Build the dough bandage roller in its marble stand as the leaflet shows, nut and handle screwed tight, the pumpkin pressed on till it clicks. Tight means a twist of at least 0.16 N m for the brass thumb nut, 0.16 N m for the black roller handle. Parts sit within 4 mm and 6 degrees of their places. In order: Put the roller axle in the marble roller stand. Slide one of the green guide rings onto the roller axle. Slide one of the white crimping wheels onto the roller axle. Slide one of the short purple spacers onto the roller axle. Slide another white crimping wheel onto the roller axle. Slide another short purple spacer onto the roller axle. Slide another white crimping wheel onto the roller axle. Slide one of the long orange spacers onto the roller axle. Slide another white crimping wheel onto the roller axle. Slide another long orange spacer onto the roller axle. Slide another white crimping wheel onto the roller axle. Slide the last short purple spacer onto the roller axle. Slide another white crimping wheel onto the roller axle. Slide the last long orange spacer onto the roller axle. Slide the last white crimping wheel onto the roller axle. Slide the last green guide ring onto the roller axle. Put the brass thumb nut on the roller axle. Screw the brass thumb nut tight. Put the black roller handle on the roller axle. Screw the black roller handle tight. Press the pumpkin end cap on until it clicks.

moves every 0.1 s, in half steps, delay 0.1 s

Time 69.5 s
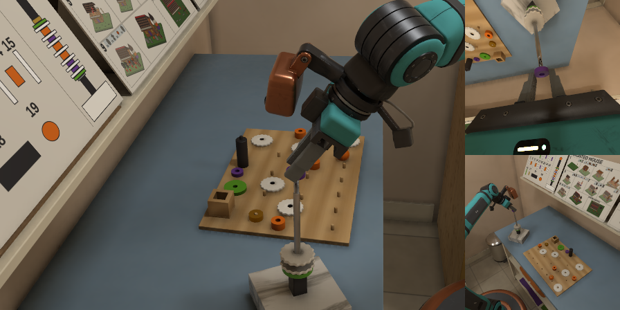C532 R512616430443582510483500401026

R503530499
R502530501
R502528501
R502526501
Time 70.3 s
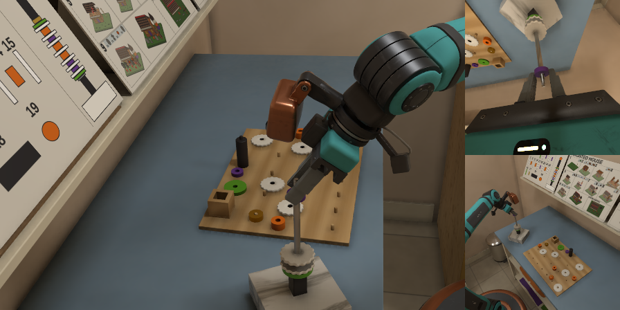C532 R512626430443582510483500401026

hold
hold
R504500500502500505508
R504502500502500513500
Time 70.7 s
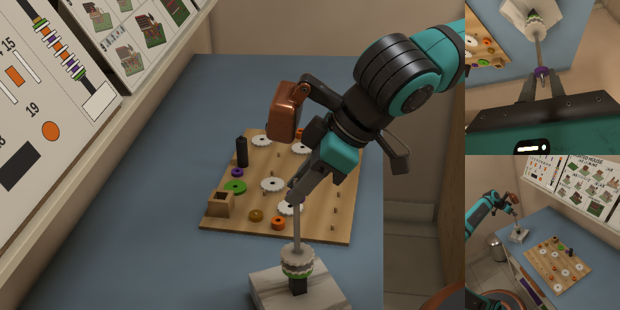C532 R512626430443582510483500401026

R503508502504500525500
R502514501507500533508
R502522501507500541500
R503526499507498545500
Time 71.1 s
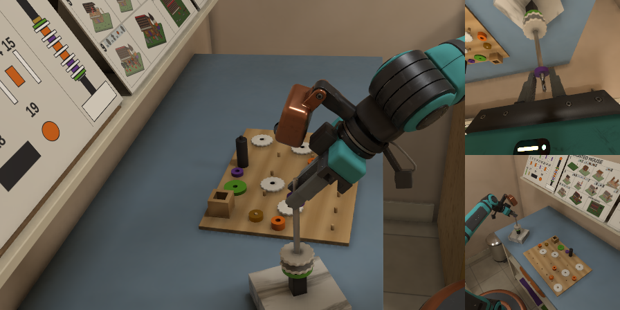C532 R512628430433573512483500401027

R504532500508498548500
R504534500508498548500
R505542498506500542500
R504550497506500535500
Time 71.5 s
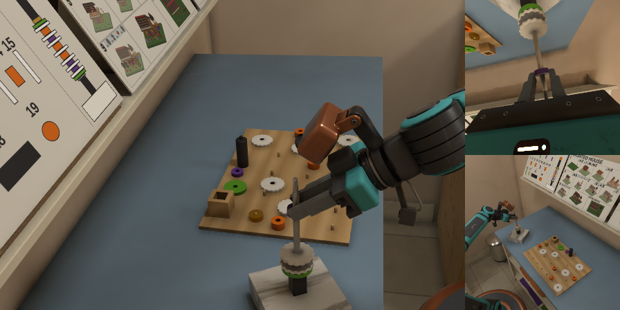C532 R512634430416552514483500401026

R503560499503500523500
R503568499
R503564499
R503554499
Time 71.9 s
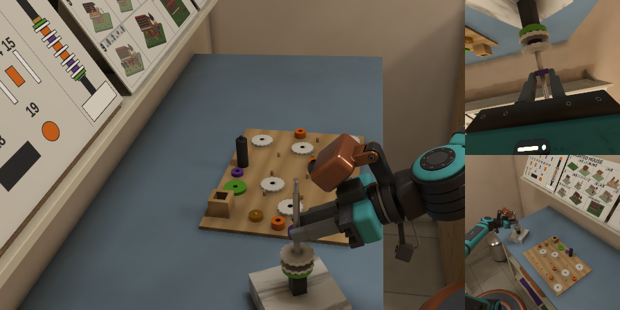C532 R512644430410540515483500401026

R502538501
R502526501
R502514501
hold
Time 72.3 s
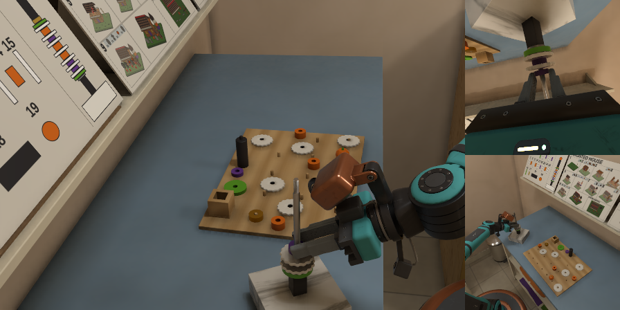C532 R512651430410540515483500401026

hold
hold
R502498501500500500515
hold
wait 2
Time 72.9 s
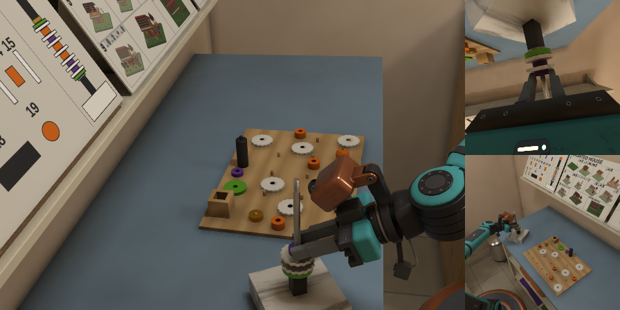C532 R512651430410540515483500401026

R503498499
hold
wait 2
R504496500
R520488497
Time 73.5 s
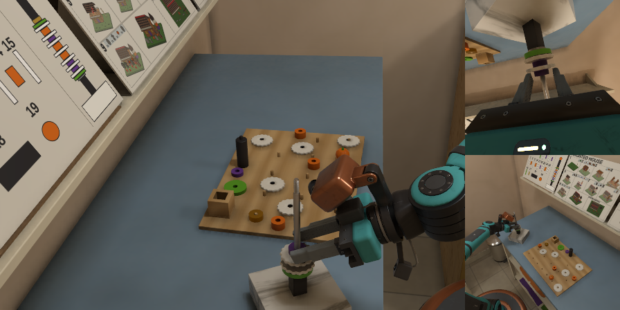C532 R512651430410540515483500401041

R540480497
R559472513500508496500
R567470535498520492500
R553478564496532486500
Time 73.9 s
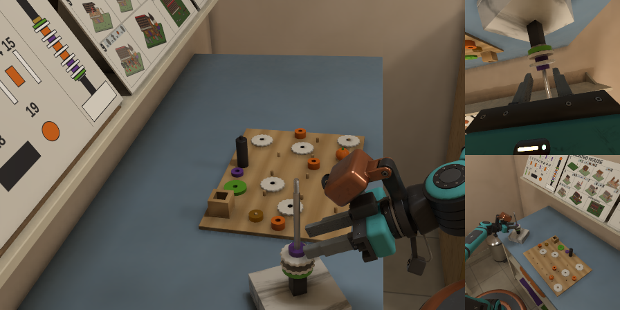C532 R519648431410541517481500402041

R531490584495540484500
R510500597495544481500
R498506602492544482524
R494508604490546481500
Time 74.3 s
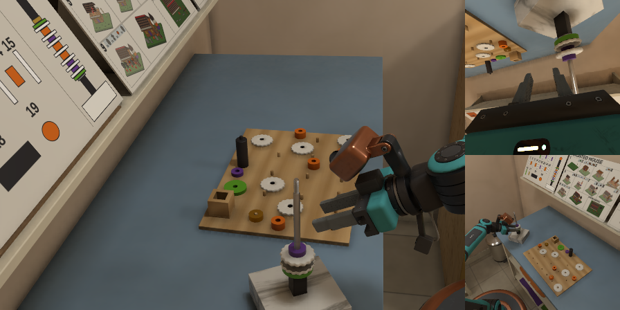C532 R523647444420550534461500408041

R492510605489546482500
R487510605491546483500
R485512604490546485500
R485514601488546484500
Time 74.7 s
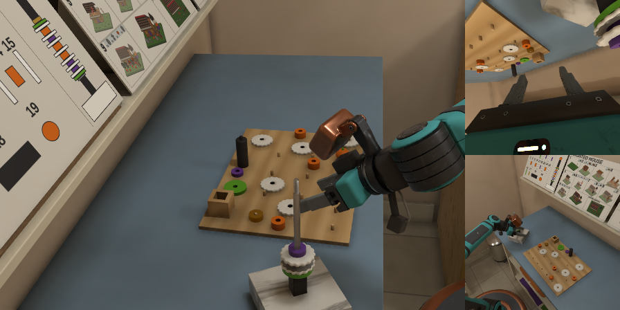C532 R521649461436560549439499421065

R487516601487546486500
R487518598486546488500
R488524596485546489500
R487530593484546489500
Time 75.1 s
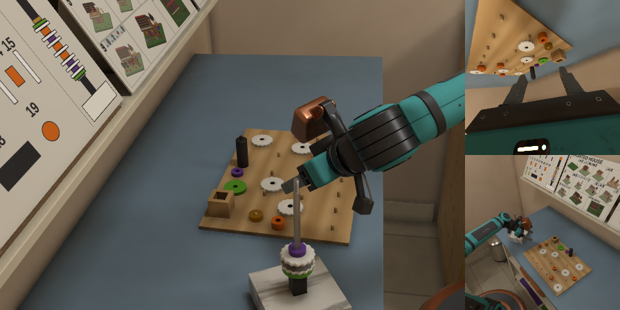C532 R519652478455568558421499439065

R487536589484546489500
R489546581484546491500
R491556570483544493500
R495570554485540494500
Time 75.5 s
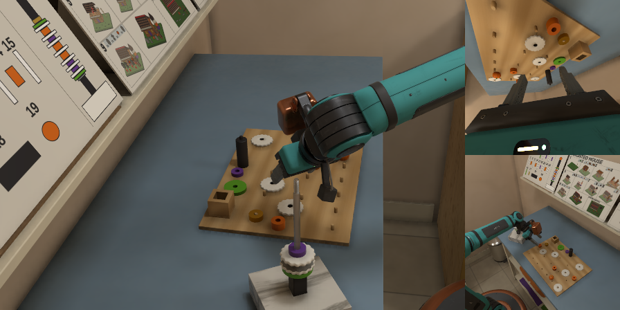C532 R516658492475576559408500461065

R497576537487534495500
R501572519492524498500
R503556506494516499500
R503534502
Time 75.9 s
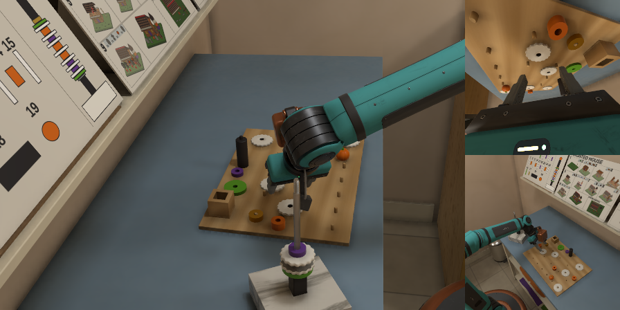C532 R515671498488581557402500479065

R503514502498504499500
hold
hold
hold
R501504498
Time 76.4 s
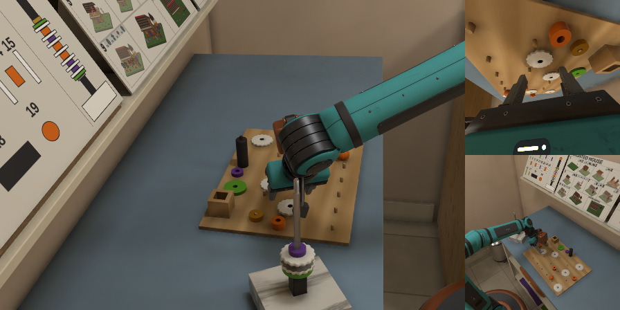C532 R516674498490582557402500482065

R501512498
R501522498
R502528501
R502530501
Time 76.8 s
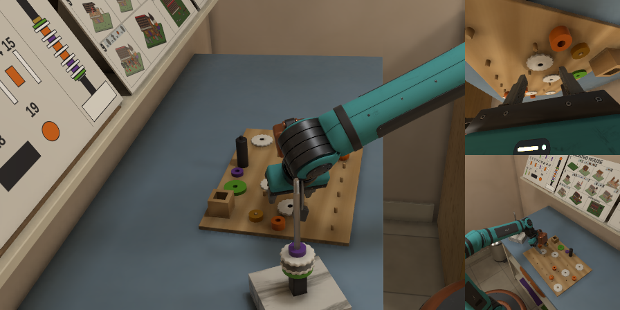C532 R516676498490582557402500482065

R502526501
R501516498
hold
R503500499
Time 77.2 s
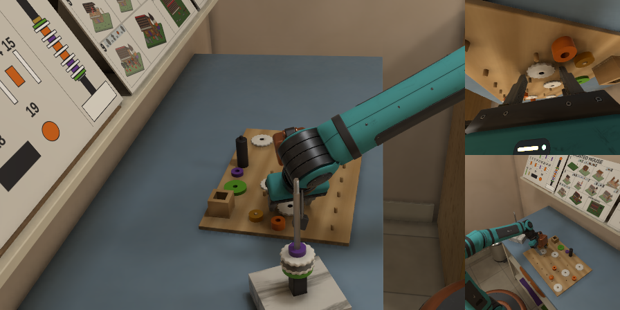C532 R516681498490582557402500482065

R502498501499500502460
R502498501499500502460
R502498501500500500460
R502498501500500500490
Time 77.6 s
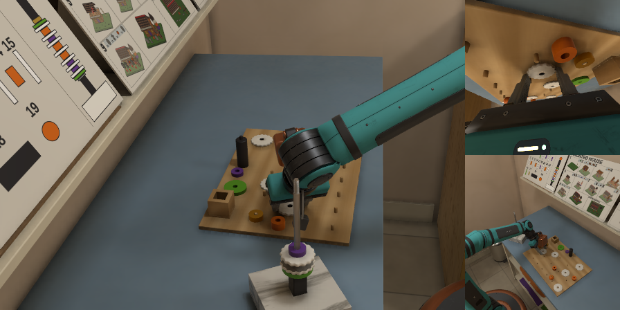C532 R516681498489582556402500482052

R502498501500500500490
R502498501500500500490
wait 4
R503476499
R502450497500498500500
R499416481500488500500
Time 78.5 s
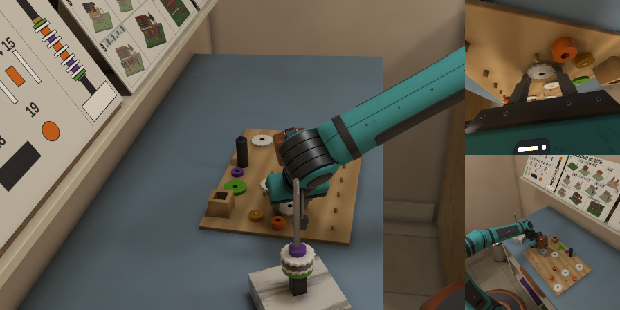C532 R516681498490582557402500482052

R498396462500476500500
R494388444500464500500
R496388434499456502500
R494394428499452502500
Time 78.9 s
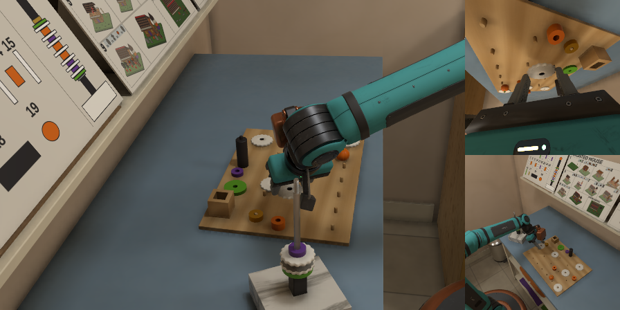C532 R515665493484582555404500471052

R495396426499450502500
R494400425500450500500
R495402424500450500500
R495404424500450500500
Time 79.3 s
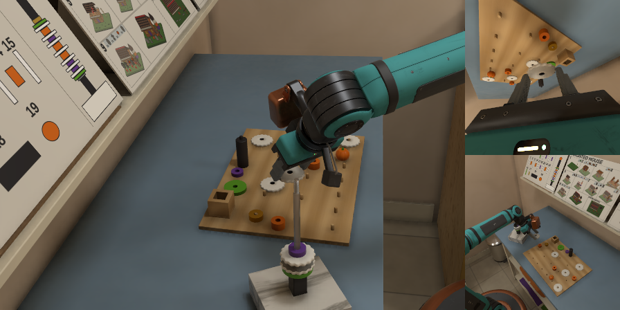C532 R514648481469582548416500446052

R496404422499450502500
R496408420497450501500
R497412416497450501500
R497416411497450501500
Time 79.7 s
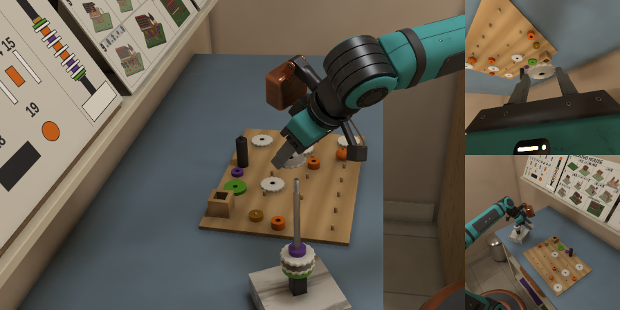C532 R513633468456582538435500424052

R498420405499450502500
R496428397499452502500
R496438388500452500500
R497458386498458499500
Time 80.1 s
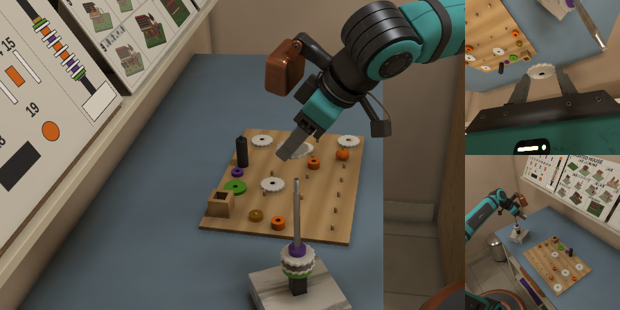C532 R513619453447582524459500409052

R498478393498464499500
R500494413497476501500
R500504434497484501500
R502506460
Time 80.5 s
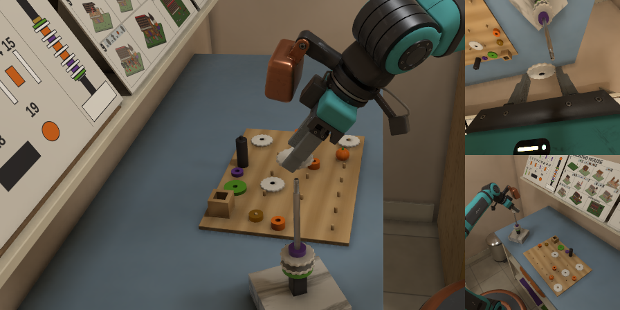C532 R512614435444582512479500402052

R501502482500496500500
R502500497500498500500
R502498501
hold
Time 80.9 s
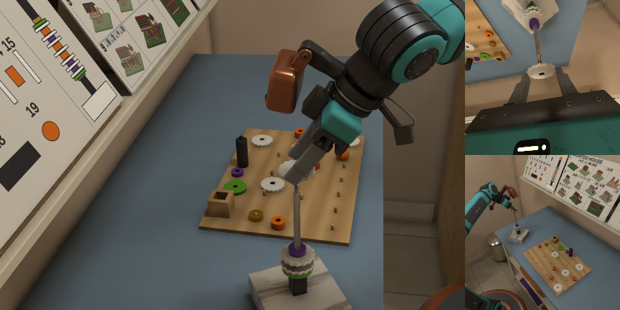C532 R512615430443582510483500401052

hold
R502502501
R502508501
R502518501
R503524499
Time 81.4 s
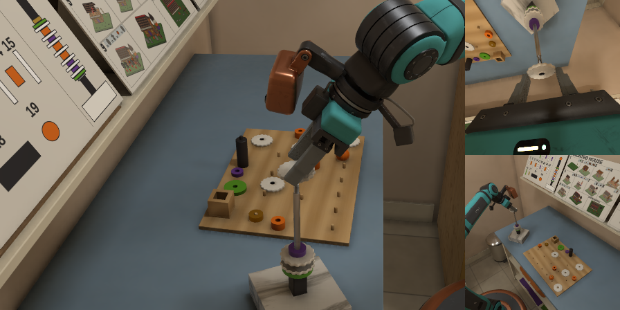C532 R512615430443582509483500401052

R504530500
R504530500
R502530501
R502528501
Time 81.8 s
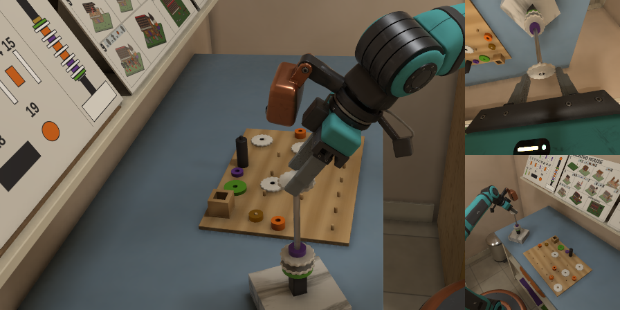C532 R512620430443582509483500401052

R502526501
R502522501
R503514499
hold
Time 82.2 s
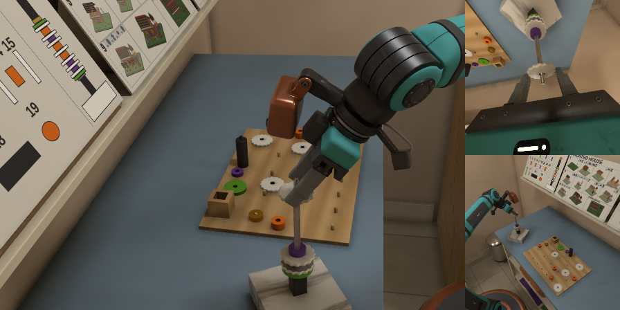C532 R512625430443582509483500401052

hold
hold
R502500501502500505508
R502504501502500513500
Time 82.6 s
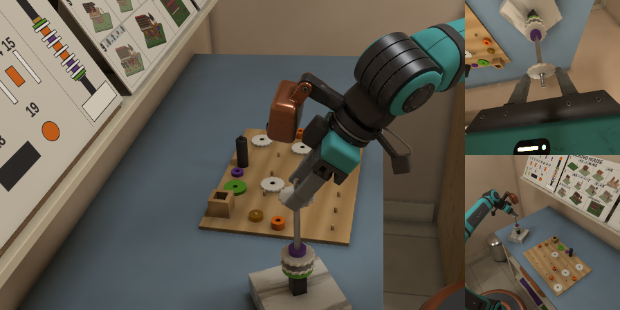C532 R512626430443582509483500401052

R503510502504500525500
R503516502507500533500
R503520502507500541508
R504524500507500545500
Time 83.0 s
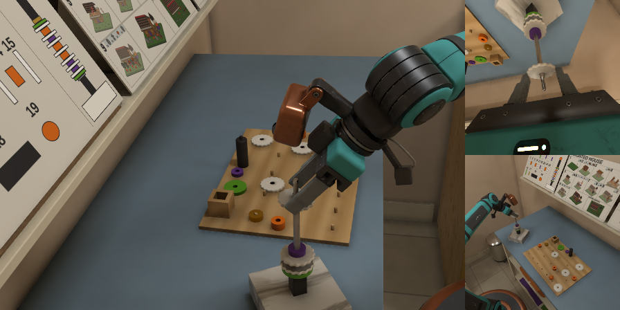C532 R512628430435575511483500401053

R504532500508500548500
R503540499508500548508
R504546497508498543500
R504552497506498535500
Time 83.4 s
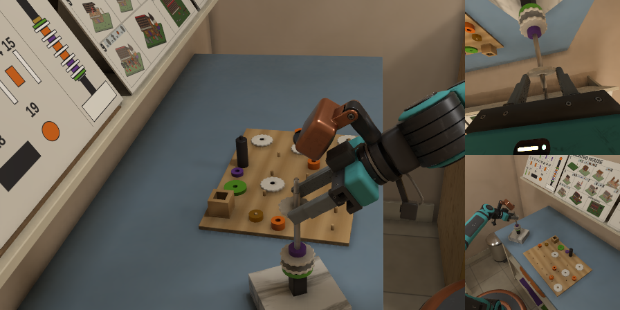C532 R512632430418555514483500401053

R505556498503498523500
R504558500
R503552499
R503542499
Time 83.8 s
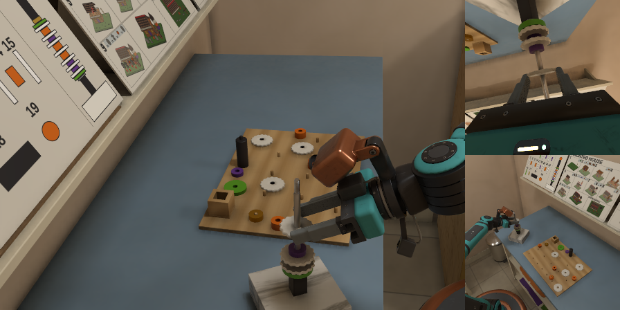C532 R512642430410541515484500401053

R503530499
R502522501
hold
R502506501
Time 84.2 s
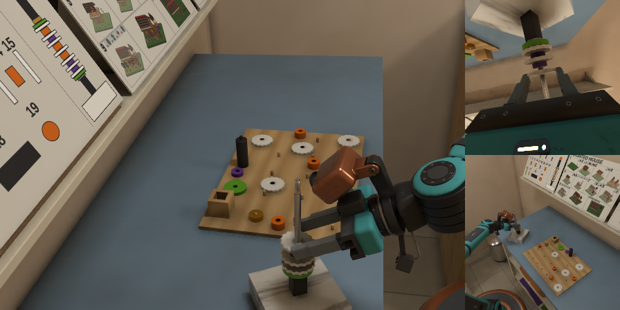C532 R513648430410540515484500401053

hold
hold
R503500499500500500515
hold
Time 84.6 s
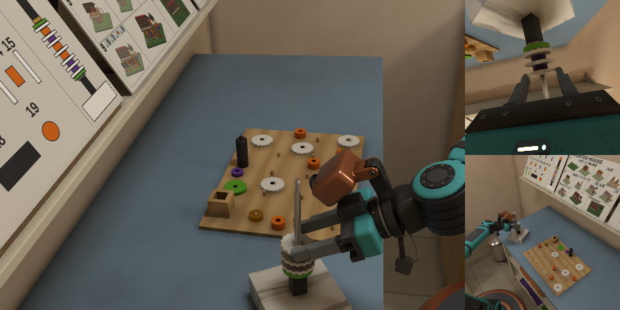C532 R513649430410540515484500401053

hold
hold
R512492500
R530484496
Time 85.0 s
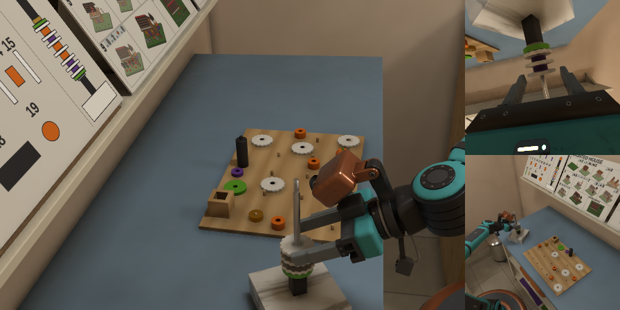C532 R513649430410540515484500401068

R558472495501500498500
R586462498499500497500
R585468524497500489500
R557490566496500479500
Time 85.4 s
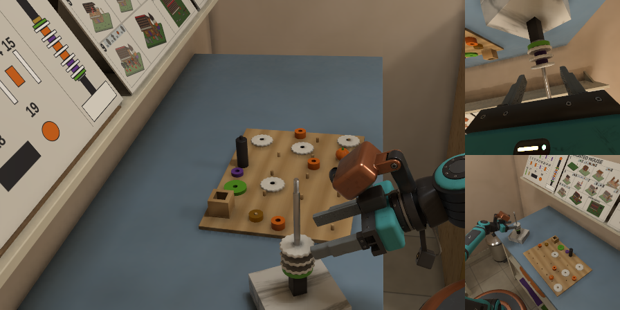C532 R522645429410541515484500401068

R515516600495500472471
R485532613494500469500
R468540610496500470500
R458542607495500472500
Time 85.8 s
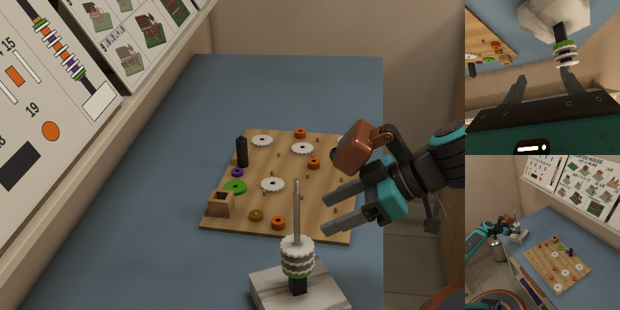C532 R525648445417555513484499401068

R454544607497502473500
R450548610497502473500
R449552611497502473500
R447558610495500472500
